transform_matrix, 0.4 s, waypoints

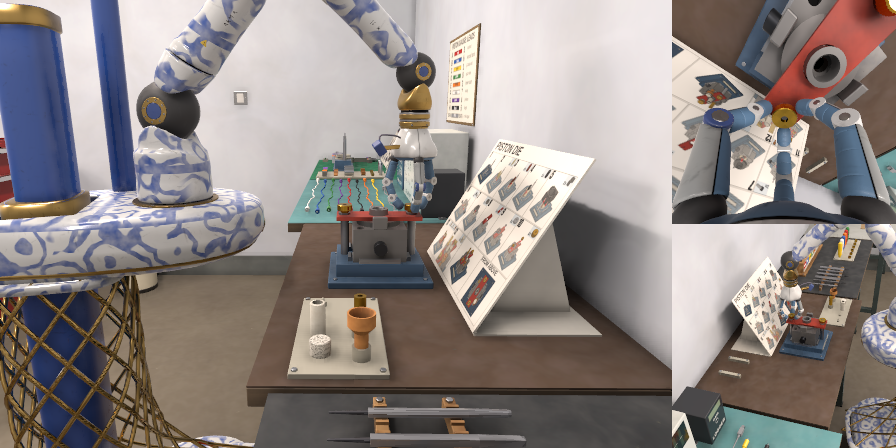R 519 -75 147, 0 -1 -100, 13 99 0, 33, tips 0 -24 147, 22 12 147, -22 12 147. Base. Camera 156 -967 337, 22 95 -24, 97 -23 -1
matrix: -0.992 0.126 0.002 0.519 0.126 0.992 -0.005 -0.075 -0.002 -0.005 -1.000 0.147; gripper: 0.033; thumb: 0.000 -0.024 0.147; index: 0.022 0.012 0.147; middle: -0.022 0.012 0.147
base: 0.000 0.000 0.000

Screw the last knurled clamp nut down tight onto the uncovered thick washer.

matrix: -0.998 0.066 0.002 0.519 0.066 0.998 -0.005 -0.075 -0.002 -0.005 -1.000 0.146; gripper: 0.026; thumb: 0.000 -0.019 0.147; index: 0.017 0.010 0.147; middle: -0.016 0.009 0.147
base: 0.000 0.000 -0.001
